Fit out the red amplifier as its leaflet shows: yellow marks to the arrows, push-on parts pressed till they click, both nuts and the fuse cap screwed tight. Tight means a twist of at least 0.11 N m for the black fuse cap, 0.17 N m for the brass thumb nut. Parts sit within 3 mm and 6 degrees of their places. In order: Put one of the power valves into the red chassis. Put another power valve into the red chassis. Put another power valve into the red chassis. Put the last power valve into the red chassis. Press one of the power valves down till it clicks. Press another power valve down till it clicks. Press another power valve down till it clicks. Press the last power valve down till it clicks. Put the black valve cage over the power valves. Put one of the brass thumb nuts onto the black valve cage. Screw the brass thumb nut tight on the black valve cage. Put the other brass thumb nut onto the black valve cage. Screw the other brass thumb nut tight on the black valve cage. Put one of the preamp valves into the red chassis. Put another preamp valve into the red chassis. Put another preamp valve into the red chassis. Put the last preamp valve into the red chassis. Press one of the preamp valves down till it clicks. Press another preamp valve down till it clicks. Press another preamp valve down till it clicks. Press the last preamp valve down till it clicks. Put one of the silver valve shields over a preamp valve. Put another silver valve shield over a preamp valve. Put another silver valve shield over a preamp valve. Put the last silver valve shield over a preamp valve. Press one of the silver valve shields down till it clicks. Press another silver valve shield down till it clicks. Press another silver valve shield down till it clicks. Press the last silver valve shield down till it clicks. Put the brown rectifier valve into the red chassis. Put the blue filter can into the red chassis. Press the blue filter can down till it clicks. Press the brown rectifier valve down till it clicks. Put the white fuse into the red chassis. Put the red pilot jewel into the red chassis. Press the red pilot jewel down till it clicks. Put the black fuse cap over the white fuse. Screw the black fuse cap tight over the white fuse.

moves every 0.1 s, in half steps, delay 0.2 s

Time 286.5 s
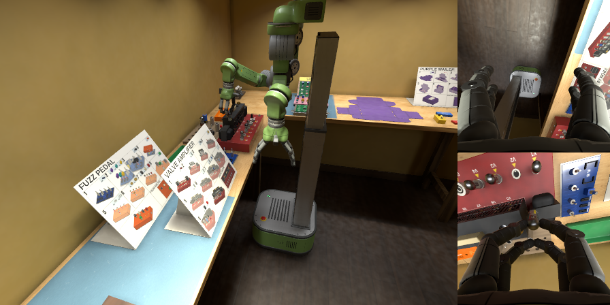C531 R493625573489599505451499413015t518484646i518515647m482507643r482494643e556590614 L537627450500600500402500518126t518574647i518426647m482426647r482574647e552586522

R544568502501438497500
R523568506501428497500
R510554505501442497500
R505538504499466498500
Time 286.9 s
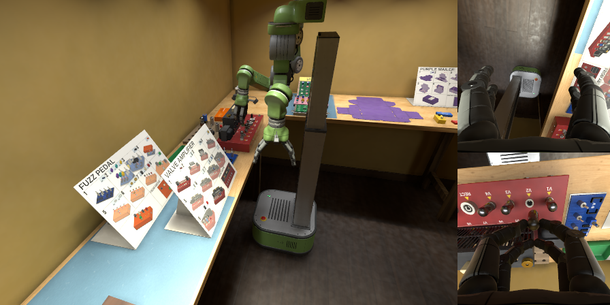C531 R508635572487599504472500404015t518484646i518515647m482507643r482494643e569599620 L537627450500600500402500518126t518574647i518426647m482426647r482574647e552586522

R504522502500484500500
hold
R501502502
hold
